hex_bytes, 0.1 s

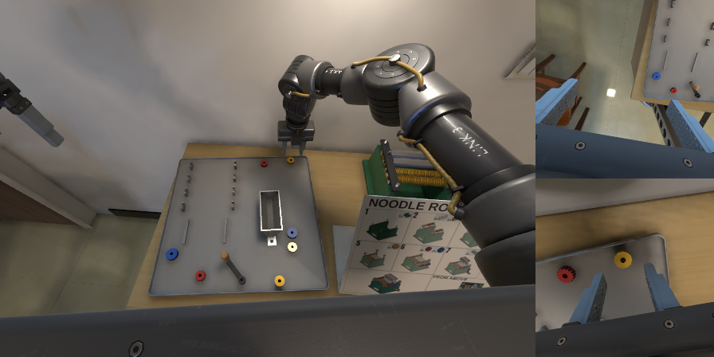R 88 600 519, 0 100 -1, 100 0 2, 47. L -420 278 277, 0 100 0, 99 0 -12, 110. Base. Head -3 56. Camera 673, 0 83 56, 100 0 0

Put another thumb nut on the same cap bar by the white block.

8027FB839800800800923800800800800800800000800800800800800
